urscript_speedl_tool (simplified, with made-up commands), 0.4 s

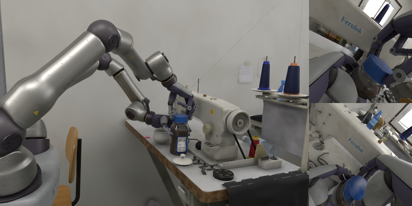R 115 240 1092, 1 100 -5, 91 1 42, 57, tips 18 14 137, 26 87 138, 5 87 138, -11 28 71. L 114 312 1094, 43 35 -83, -88 -1 -47, 70, tips 17 -8 137, 26 -95 138, 6 -94 138, -15 -92 134. Camera 394, 0 17 99, 100 -2 0

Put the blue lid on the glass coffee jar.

right: speedl(in_tool([0.004, 0.004, 0.006, 0.03, 0.11, 1.77]), a=5)
right: rq_move(154)
right: set_thumb([0.000, 0.000, 0.000])
right: set_index([0.000, 0.000, 0.000])
right: set_middle([0.000, 0.000, 0.000])
right: set_ring([0.000, 0.000, 0.000])
left: speedl(in_tool([0.000, 0.000, 0.000, 0.00, 0.00, 0.00]), a=5)
left: rq_move(122)
left: set_thumb([0.000, 0.000, 0.000])
left: set_index([0.000, 0.000, 0.000])
left: set_middle([0.000, 0.000, 0.000])
left: set_ring([0.000, 0.000, 0.000])
